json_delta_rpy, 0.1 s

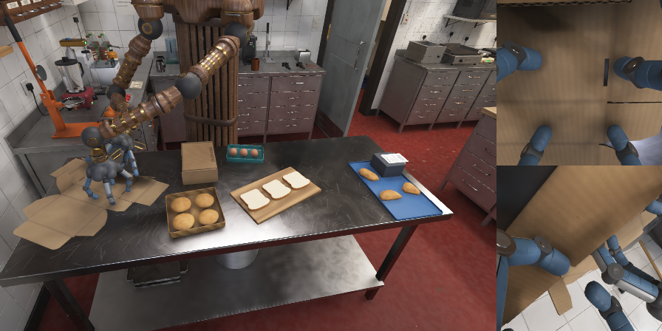R 675 -189 939, 76 -6 -64, 64 -5 77, 30, tips 0 -27 158, 140 0 163, 0 22 159, -140 0 162. L 777 -114 901, 0 -1 -100, -64 77 -1, 109, tips 0 64 179, 71 4 179, 0 -64 178, -63 2 178. Base. Camera 1481 674 1723, -78 -19 -59, -27 96 4

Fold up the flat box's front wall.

{"right": {"grip": 0.13, "thumb": {"thumb_x": 0.0, "thumb_y": 1.4, "thumb_z": -0.4}, "index": {"index_x": -3.4, "index_y": 0.0, "index_z": 2.7}, "ring": {"ring_x": 2.5, "ring_y": 0.0, "ring_z": 1.6}}, "left": {"grip": 0.57, "index": {"index_x": -1.2, "index_y": -1.6, "index_z": -0.1}}, "base": {"forward": -0.4, "left": -0.1, "turn_left": 0.0}}
